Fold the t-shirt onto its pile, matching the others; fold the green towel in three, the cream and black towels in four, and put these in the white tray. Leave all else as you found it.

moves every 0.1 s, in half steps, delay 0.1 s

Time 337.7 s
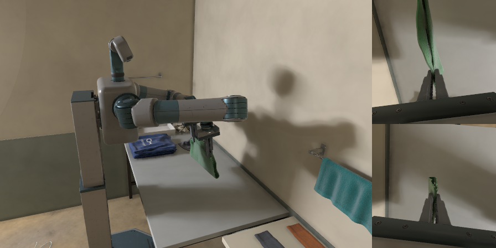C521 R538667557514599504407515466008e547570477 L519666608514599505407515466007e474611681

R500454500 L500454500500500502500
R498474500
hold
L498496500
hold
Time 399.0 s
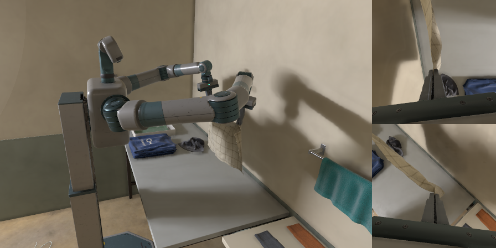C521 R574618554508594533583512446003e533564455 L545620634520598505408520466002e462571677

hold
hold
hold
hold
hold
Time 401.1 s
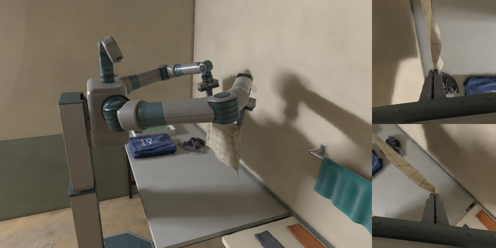C521 R575619554508594533584512447003e533565455 L545620634519598507408520467002e463571676

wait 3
R502512500 L498510500
R504526499e506510511 L499524504
R506540497498500498500 L499538506500498500500
R506544497 L501542506
R504546497 L499546506
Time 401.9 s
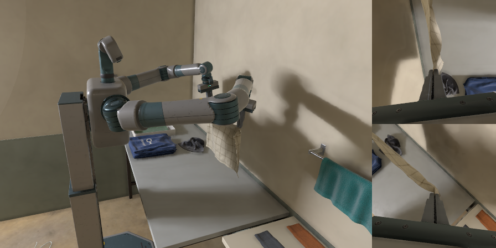C521 R575623554508594533584511447003e533566455 L546623634519598507408520466002e463572677

R504548497 L499546504
R502548498498500498500 L497550505
R502552498 L499550504e500524502
R500554498498500498500 L497554505
R499558496497500496500 L496558503500500498500
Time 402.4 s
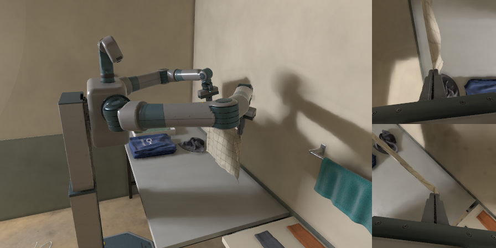C521 R577633553509594532584510446003e534571455 L546633635519598507408520466002e463578678

R497562494 L494562501
R493566493497498494500 L491566498501500496500
R484570491495496493500e502524500 L483570495501500496500
R473570489492494489500 L472570491503500493500
R461564485492492489500 L459564487503500493500
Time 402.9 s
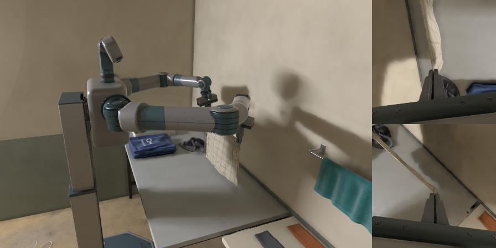C521 R576646552511595530585507447003e534576454 L545646635521598508409522466002e461584679

R452554483493490487500 L450556485503500493500
R439544477493490487500 L437544479503500493500
R427538471495488487500 L428536473503500493500
R416534467495488487500 L417532469502500491500e468520522
R410532466495488487500 L410532466
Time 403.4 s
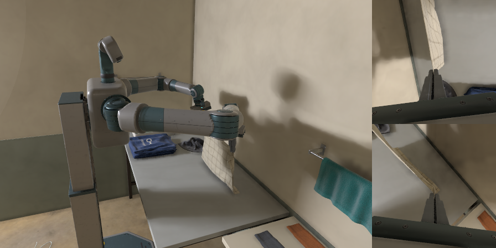C521 R567657549518595526588497452003e533579450 L536657632525596510410527466002e456591683

R412534468493488487500 L412536468501500494500
R417540469491488487500 L417544469501500494500
R424550474491490487500 L423552472503500493500
R428558475492490489500 L428558475503500493500
R430562477492490491500e500532502 L432562476
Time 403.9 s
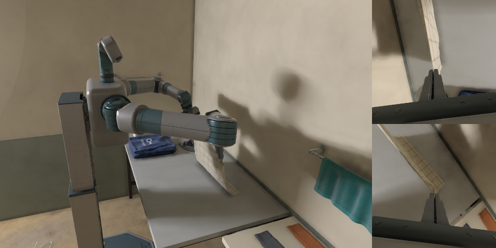C521 R549666542525594523591485461003e531584443 L518666625531595512412533466002e449598688

R434564476492490491500 L434564476501500496500
R437564478492490491500 L438564475501500496500
R439564479492490491500 L441564477501500496500
R441562479492492491500 L443564478501500496500
R443560480493492493500 L443560478501500496500
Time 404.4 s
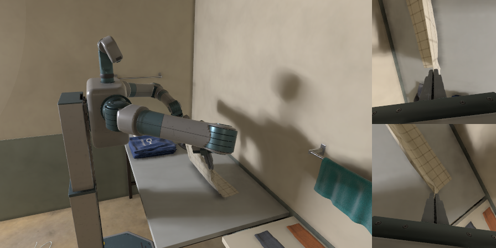C521 R538678538530593521592478467003e531590444 L506678621533593513413536467002e446606688

R445556480495494495500 L445556480e487542494
R448552482495494497500 L447552480
R450548481 L450548481
R452546483498496498500 L454546482
R456542484498496498500 L456542484
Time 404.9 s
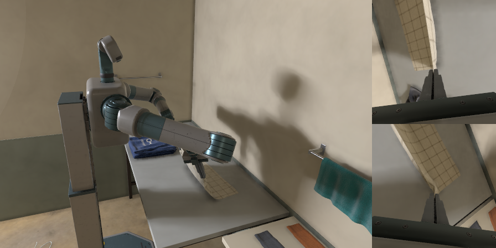C521 R527690534532593518592474473003e530600445 L496690617535593513413537467002e443615687

R458540484498496498500 L459540486
R461538485498496498500 L461538485
R463536487498498498500 L462536485
R465534486496498499500 L465534486
R467532488498498498500 L467532488
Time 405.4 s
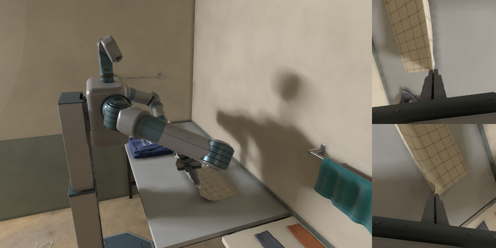C521 R519698531532593518593472475003e529607446 L488698614535593513413537467002e440623685

R468530490498496498500 L468532490
R469528490 L469528490
R478520492498498498500 L478520492
R487510494
hold
